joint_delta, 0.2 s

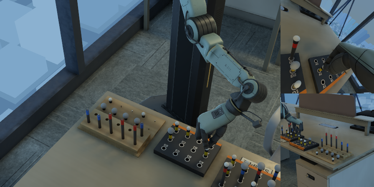R joints -75 35 55 -40 -100 102, 365 534 94, 6 -3 -100, 86 -50 7, 0, tips 20 49 148, 24 60 150, 8 52 87, -14 49 77. Torso joints 696. Camera 1146 1079 1204, -47 -56 -68, -76 64 0

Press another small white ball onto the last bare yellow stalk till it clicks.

R500506458505525520501t500507498i500492497m500500496r500500497
